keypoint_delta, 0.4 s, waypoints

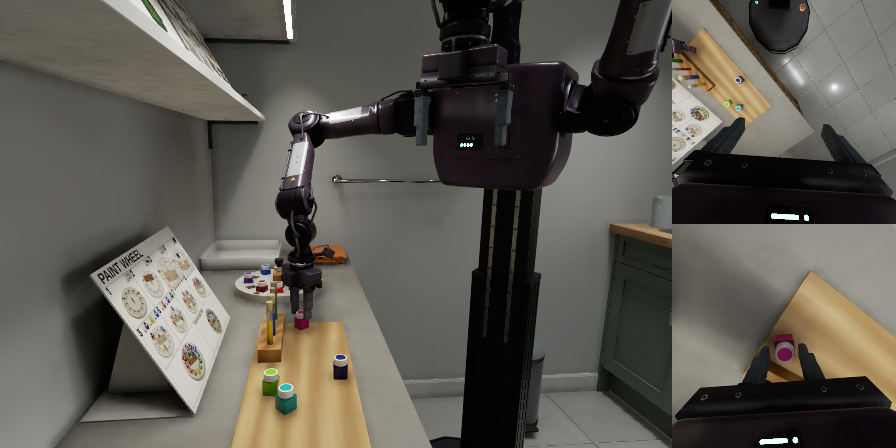R -86 418 1007, 0 100 0, 68 0 -73, 40. L 182 -16 625, 0 100 0, 78 0 -63, 110. Base. Camera 470, 0 18 98, 100 -1 0

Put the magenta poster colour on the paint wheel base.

R500500500527500471473500530 L500500500 B500500500
